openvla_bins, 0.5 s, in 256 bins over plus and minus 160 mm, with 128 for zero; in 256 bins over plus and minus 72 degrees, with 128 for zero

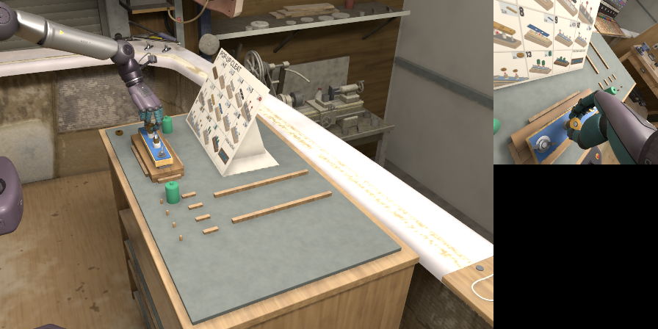R -308 -130 1507, -13 79 60, 78 46 -43, 17, tips 13 30 124, 24 59 125, 6 65 125, -10 43 56, -22 41 51. Base. Camera 792, 0 -85 -52

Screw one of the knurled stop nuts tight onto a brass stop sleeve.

128 128 128 128 128 128 82 121 98 137 130 144 131 129 148 134 128 128 130 128 128 129 128 128 128
